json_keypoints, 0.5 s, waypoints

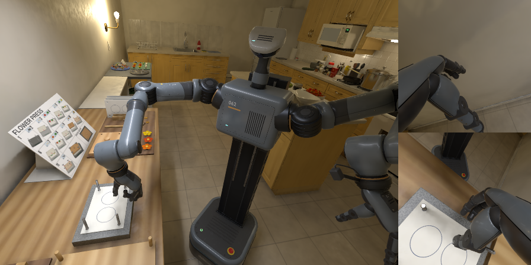R 585 -250 948, 30 -28 -91, -66 63 -41, 43, tips 17 17 123, 26 77 125, 6 77 125, -13 40 67. L 379 443 1116, -1 0 -100, -50 -87 1, 96, tips 17 13 122, 29 -106 123, 6 -107 125, -18 -107 121. Camera 839 223 1548, -72 -45 -53, -57 82 8
{"right": {"points": [548.5, -216.3, 1056.8, 605.6, -270.2, 960.7, 563.7, -230.3, 934.4], "thumb": [17.1, 17.0, 123.5], "index": [26.3, 77.2, 124.8], "middle": [5.6, 76.8, 124.5], "ring": [-13.1, 40.1, 66.9]}, "left": {"points": [380.1, 443.3, 1236.3, 349.9, 392.6, 1116.7, 408.1, 493.0, 1115.8], "thumb": [16.9, 12.6, 122.0], "index": [29.1, -106.0, 123.5], "middle": [5.6, -106.9, 124.6], "ring": [-18.0, -107.0, 121.0]}}

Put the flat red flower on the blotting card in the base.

{"right": {"points": [548.9, -216.1, 1064.2, 611.4, -275.6, 971.5, 558.2, -224.8, 938.2], "thumb": [17.1, 8.4, 123.4], "index": [26.6, 85.7, 124.7], "middle": [5.6, 85.6, 124.2], "ring": [-13.1, 40.4, 67.2]}, "left": {"points": [380.1, 443.3, 1236.2, 349.9, 392.6, 1116.7, 408.1, 493.0, 1115.7]}}
